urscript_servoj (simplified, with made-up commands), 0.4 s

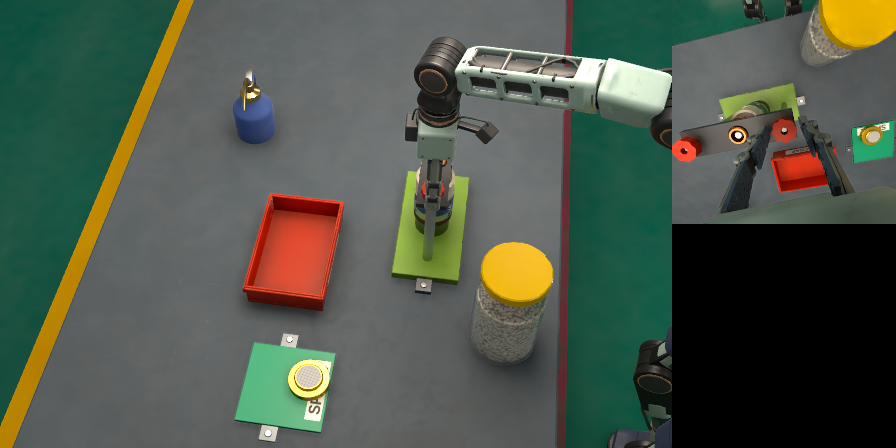R joints -21 39 -32 69 20 78 160, 614 29 238, -1 0 -100, -19 98 0, 53. Torso joints 439. Camera 444 967 1416, 21 -56 -80, -95 -30 -4
servoj([-0.3659, 0.6838, -0.5507, 1.2007, 0.3443, 1.3543, 2.7919])
rq_move(158)
set_torso([0.439])

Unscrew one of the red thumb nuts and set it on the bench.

rq_move(254)
